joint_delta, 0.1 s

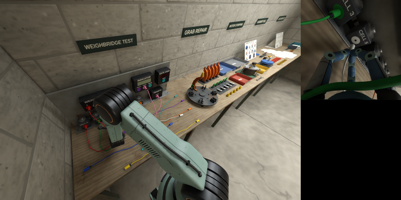R joints -27 52 115 33 -59 53, 591 183 895, 91 -5 -41, 16 -88 45, 2, tips 0 -10 147, 5 3 145, -8 7 147. Torso joints 310. Base. Camera 40 167 1567, 62 -38 -69, -52 -85 0

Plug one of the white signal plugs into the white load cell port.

R504509478501502493498t500505498i498499499m505495497 B500500500
